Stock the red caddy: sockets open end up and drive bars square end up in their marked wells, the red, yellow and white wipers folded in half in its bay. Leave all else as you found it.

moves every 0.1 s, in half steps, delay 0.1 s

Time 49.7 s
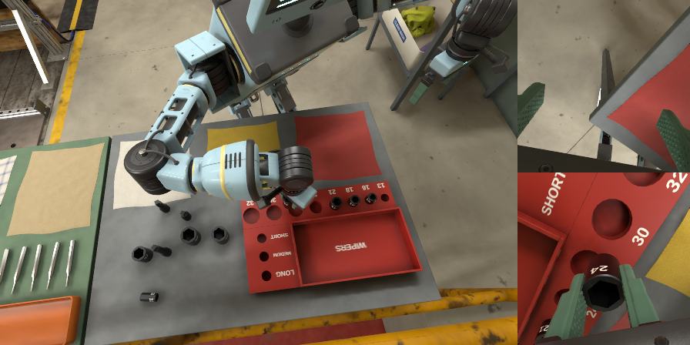C565 R512675301499600500425500566032e437627307 L608648370499600500416499445110e637610439

R567502498498492500500
R553506497
R537512498500498498500
R518520499500498498500
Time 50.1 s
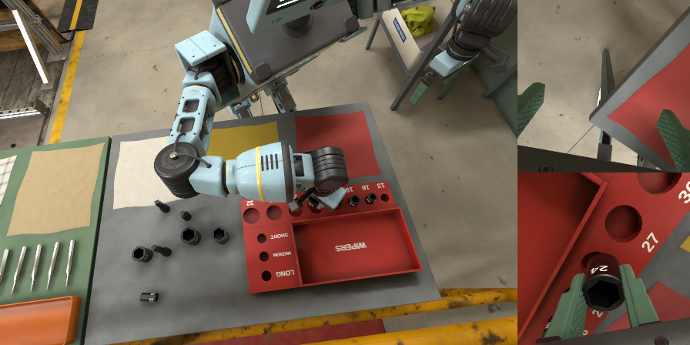C565 R528676301500600500421500562032e452627305 L608647370499600500416499445110e637610439

R506524499
R500514500
R498502500
hold
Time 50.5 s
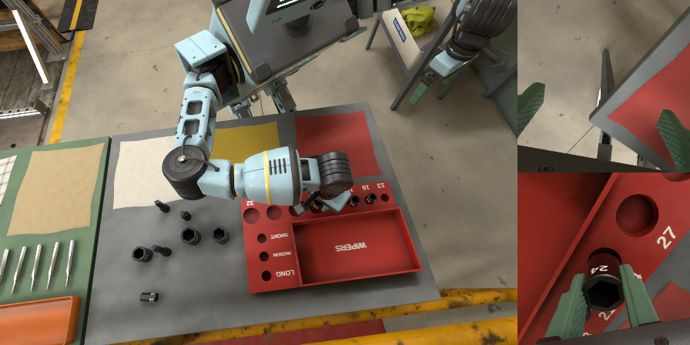C565 R530680300500600500421500561032e454629304 L608647370499600500416499445110e637610439

hold
R500502500
R498506500
R498508500
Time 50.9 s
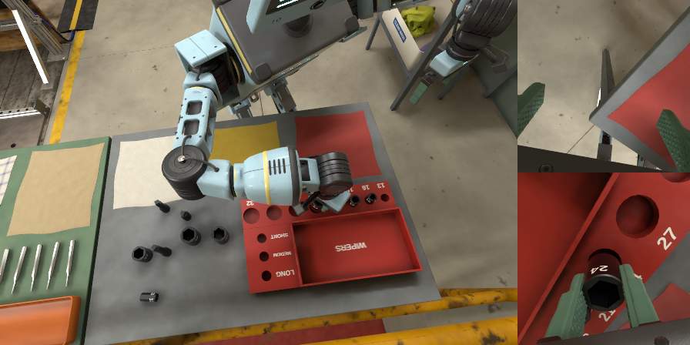C565 R530681300501600500421501561032e454629304 L608647370499600500416499445110e637610439

R500508500e500498500
R500510500e502496500
R500510500
R500510502
